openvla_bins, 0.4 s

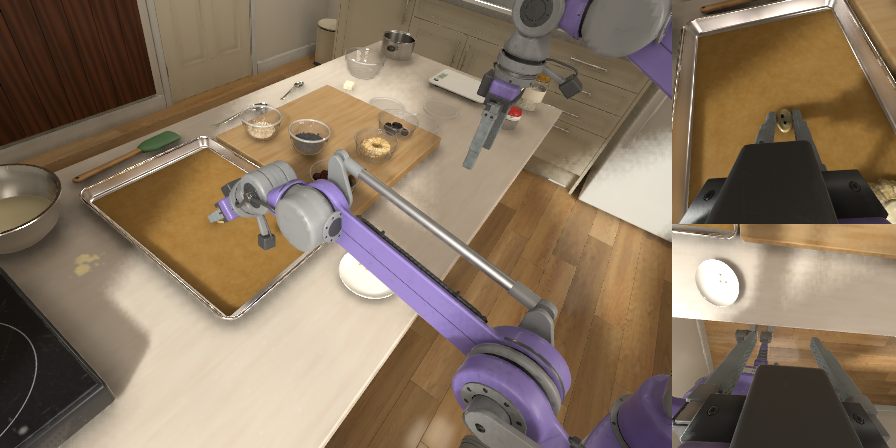R 259 -131 697, -12 71 70, 60 -51 62, 80. L -238 -20 795, -57 16 81, 69 -44 57, 24. Camera 588, 12 -71 -70

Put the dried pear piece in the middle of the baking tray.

128 128 128 128 128 128 255 128 128 128 128 128 128 114
